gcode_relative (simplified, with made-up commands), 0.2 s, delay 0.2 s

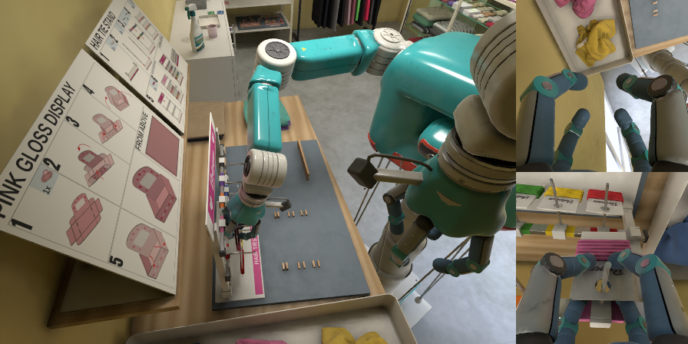R 588 -172 259, 29 -16 -94, 91 35 22, 20, tips 0 -17 123, 17 0 123, 0 17 123, -17 0 123. L 503 142 552, 0 0 -100, 0 -100 0, 42, tips 0 28 123, 28 0 123, 0 -28 123, -28 0 123. Base. Camera 750 185 861, -37 -58 -72, -82 57 -3

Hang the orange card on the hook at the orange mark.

T1 G91 G1 X-1.0 Y0.8 Z7.5 A0.0 B0.0 C0.0 S24.0
T1 M100 (thumb) 0.0 -2.3 -0.3
T1 M100 (index) 2.5 0.0 -0.3
T1 M100 (middle) 0.0 3.1 0.0
T1 M100 (ring) -2.7 0.0 0.0
T2 G91 G1 X0.0 Y0.0 Z0.0 A0.0 B0.0 C0.0 S42.0
